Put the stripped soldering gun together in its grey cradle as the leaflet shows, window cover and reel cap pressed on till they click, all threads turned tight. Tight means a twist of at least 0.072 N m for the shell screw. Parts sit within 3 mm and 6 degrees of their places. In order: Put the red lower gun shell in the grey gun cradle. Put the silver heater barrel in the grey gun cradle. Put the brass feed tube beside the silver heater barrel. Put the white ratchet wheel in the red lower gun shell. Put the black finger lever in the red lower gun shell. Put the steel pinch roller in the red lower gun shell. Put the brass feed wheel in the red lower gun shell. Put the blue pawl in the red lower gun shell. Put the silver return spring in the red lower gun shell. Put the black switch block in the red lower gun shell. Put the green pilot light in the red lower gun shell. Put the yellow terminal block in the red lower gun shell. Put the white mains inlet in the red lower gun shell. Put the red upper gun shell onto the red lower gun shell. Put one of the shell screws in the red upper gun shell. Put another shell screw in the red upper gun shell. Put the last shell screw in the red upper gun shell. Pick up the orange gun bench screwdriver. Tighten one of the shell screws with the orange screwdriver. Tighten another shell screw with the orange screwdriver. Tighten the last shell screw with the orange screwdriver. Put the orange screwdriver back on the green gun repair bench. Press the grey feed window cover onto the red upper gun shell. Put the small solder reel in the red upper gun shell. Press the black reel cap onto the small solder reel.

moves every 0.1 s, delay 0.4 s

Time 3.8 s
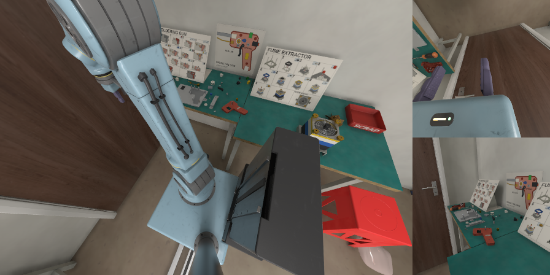C558 R415600357499600500462500407072e469518306 E432558

hold
B500496500
B500488500
B500481500
B500485500
B500494498
B500500491
B500501482
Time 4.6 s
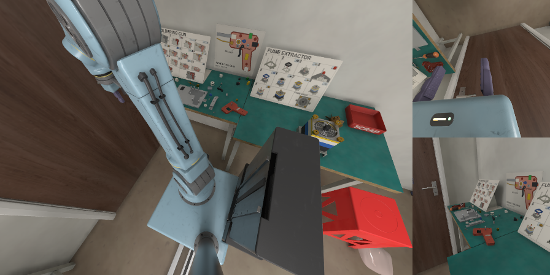C558 R415600357499600501462500407072e469518306 E432558

B500501472
B500500463
B500500455
B500500447
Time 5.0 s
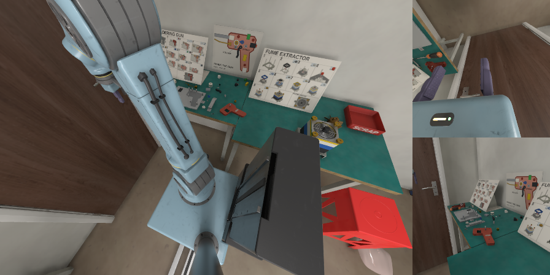C558 R415600357499600500462500407072e469518306 E432558

B500500439
B500500433
B500500428
B500500424
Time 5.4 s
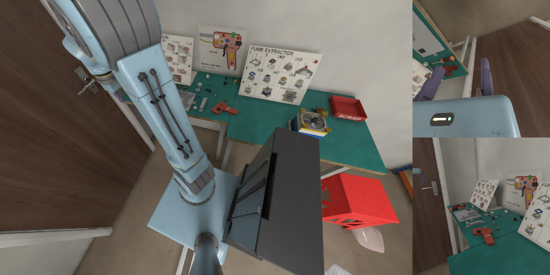C558 R415600358499600500462500407072e469518306 E432558

B500500422
B500500421
B500500419
B500500419
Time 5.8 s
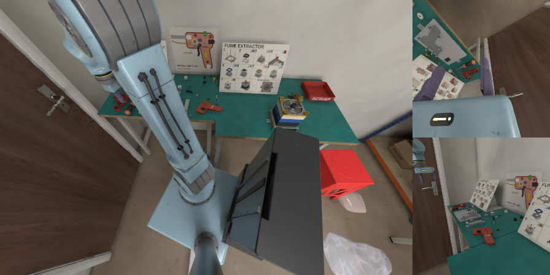C558 R415600358499600500462500407072e470518306 E432558

B500500421
B500500423
B500500429
B500500433
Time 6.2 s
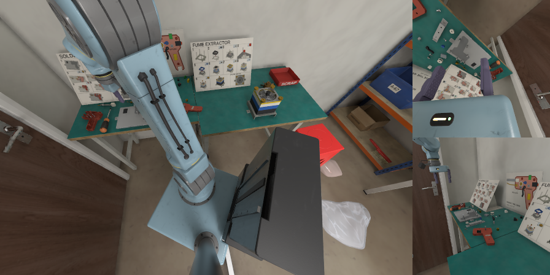C558 R415600358499600500462500407072e469518306 E432558

B500500438
B500500446
B500500453
B500500463
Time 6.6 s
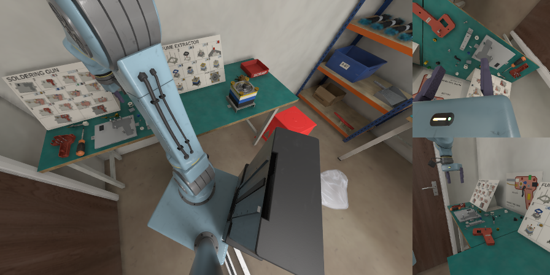C558 R415600358499600500462500407072e469518306 E432558

B500500472
B500500480
B500500490
hold
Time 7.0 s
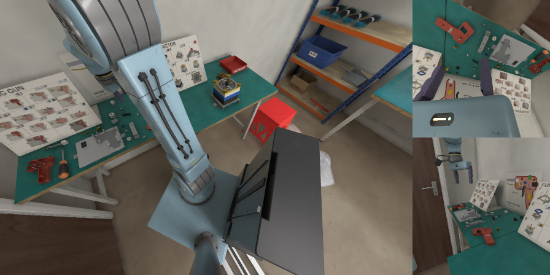C558 R415600358499600500462500407072e469518306 E432558

hold
E503500
E519499
E547498
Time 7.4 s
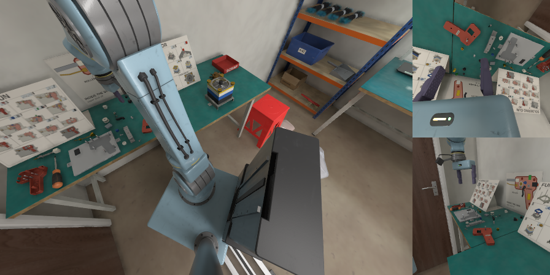C558 R415600358499600500462500407072e469518306 E432558

E582496
E612495
E632494
E640493
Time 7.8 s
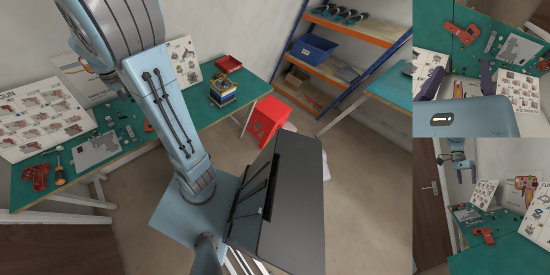C558 R424600363499600501456500410072e475518308 E436558

E634493
E615494
E585496
hold
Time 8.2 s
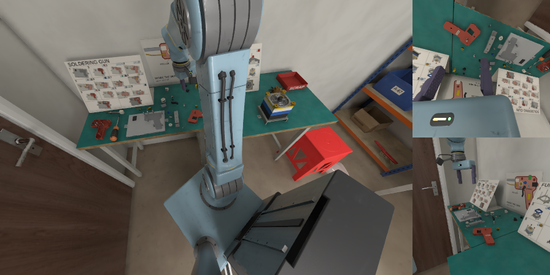C556 R499600383500600501417500444072e516519310 E466556

hold
hold
hold
hold
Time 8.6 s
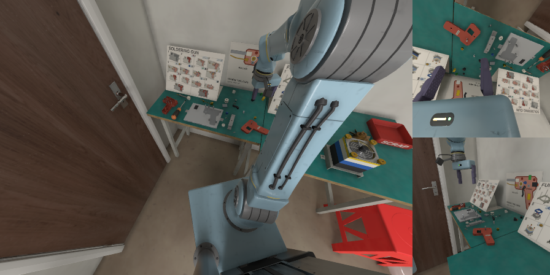C555 R560601370500600501401500483072e546519296 E490555

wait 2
R490502506501493499500
R478506513501485499500
R466513521502478498500
R460519526503473497500
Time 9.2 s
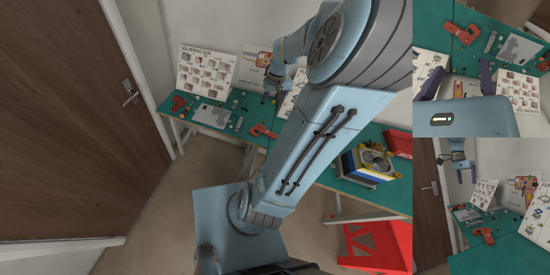C555 R564601368500600501401500486072e547519295 E491555

R455523527503471497500
R455523527503471497477
R455523527503470497500
R454523528503470496500
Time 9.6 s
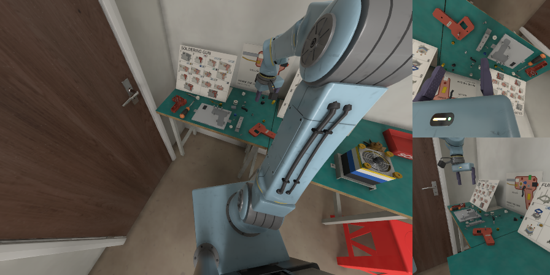C555 R553605375502600504408503461072e545521302 E491555

R454523528502470496500
R454523529502470495500
R455523528502471495500
R455523527502471495500
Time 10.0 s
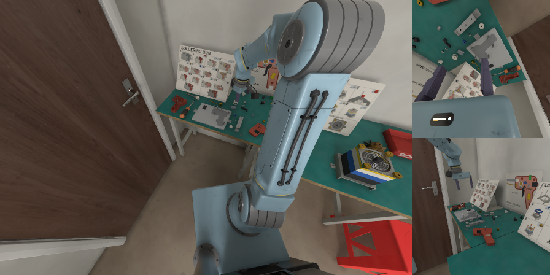C555 R534615387505600509434510425058e541526314 E491555

R455524528502470494500
R455523528502470493500
R455523528502470493500
R455523528501471493500
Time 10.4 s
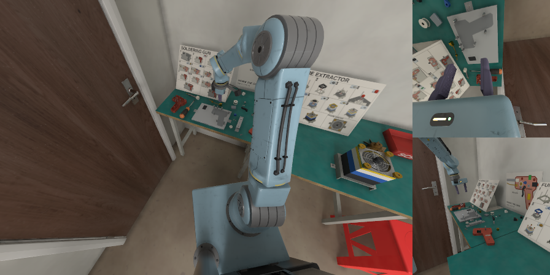C555 R514624399507599514474515405049e534535329 E491555

R455523529501471493500
R455523529501470492500
R456523528501471491500
R456523527500472491500
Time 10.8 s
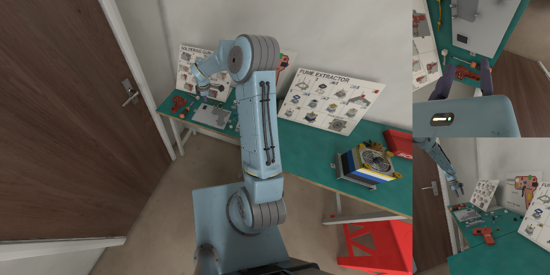C555 R494634411510598520520517403049e524548342 E491555

R457523527500473491500
R459522526500473492500
R464520523500476493500
R469518520501480493500
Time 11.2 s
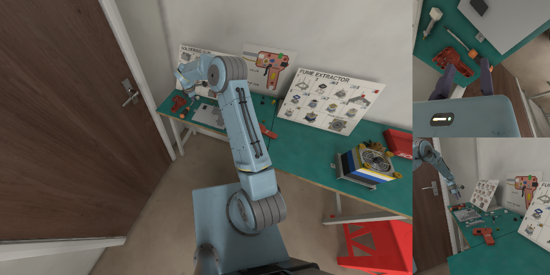C555 R475644424513596525561512421049e510567351 E491555

R479516514501486495500
R490512507
R499507503
R500503500500500500500
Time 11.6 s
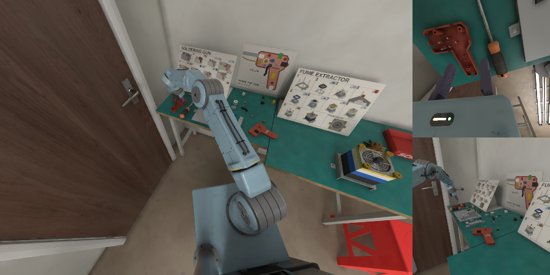C555 R458653434514595529586503449049e496589356 E491555

R500502500
hold
hold
hold
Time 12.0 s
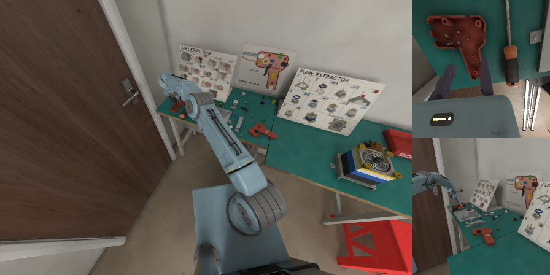C555 R454657437514594531590500457049e493596356 E491555

hold
hold
hold
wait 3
R501500500
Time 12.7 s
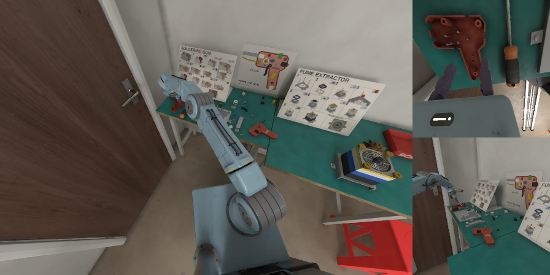C555 R454658437514594531590500457049e493597356 E491555

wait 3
R500508501
R500516502501499500500
R499518502
R499515501
R499513500
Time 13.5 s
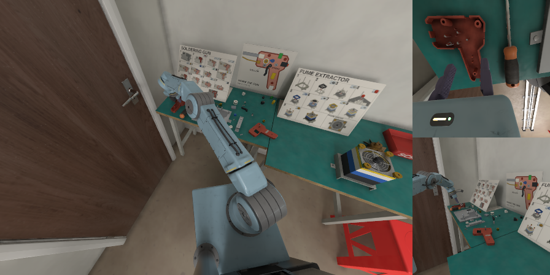C555 R454658437514594531590500457049e494597357 E491555

R500512500
R499508501
R498505501
hold
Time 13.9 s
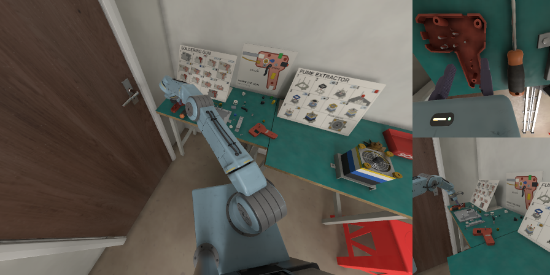C555 R454665438514594532591500458049e493601357 E491555

R500500501
R500500501500500500460
R499500500500500500460
R499500500500500500460
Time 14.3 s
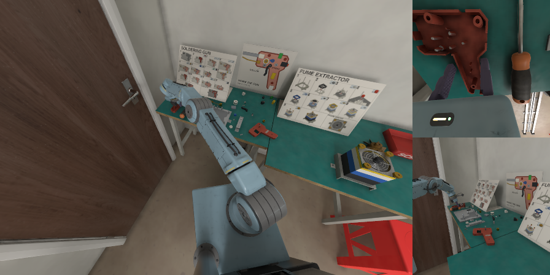C555 R453668438514594532591500458049e492604357 E491555

R500500500500500500460
hold
hold
hold
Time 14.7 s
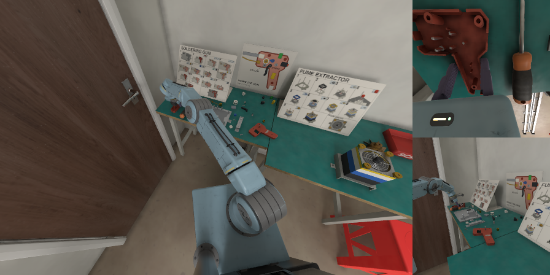C555 R453668438514594532591500458040e492605357 E491555

hold
R502485500
R505471499
R513473495500499500500
R521486491500498500500
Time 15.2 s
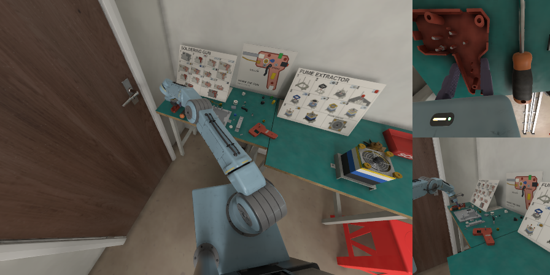C555 R453668438514594532591500458039e492604357 E491555

R526490489500497500500
R530489487500497501500
R537490485500497501500
R545491482500496500500e540458495
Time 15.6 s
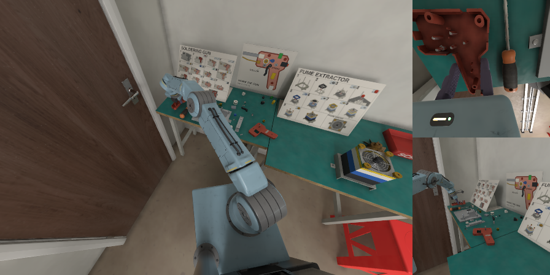C555 R458659436514594532591500460039e498590357 E491555

R551491479499495500500e543459492
R553491479499495500500e541462489
R554493478500496500500
R554495478500496500500
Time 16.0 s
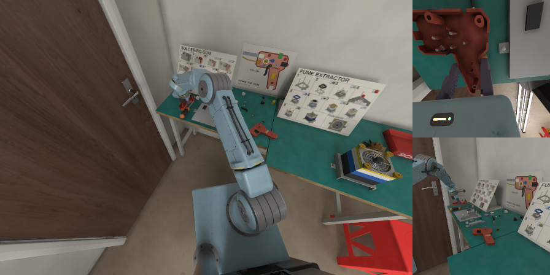C555 R474655429512594533594501465039e512571355 E491555

R554497478499495500500
R555498479499495500500
R555499479500495500500
R553501479500495500500
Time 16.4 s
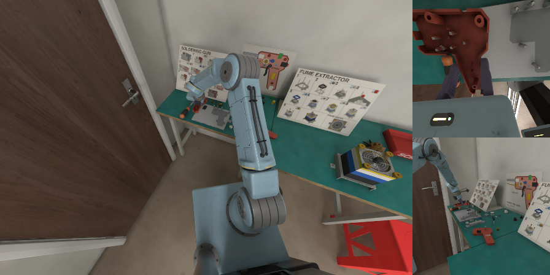C555 R498652420509594534596501472039e529556349 E491555

R542509483500496500500
R530518488
R515518494500499500500
R504511498
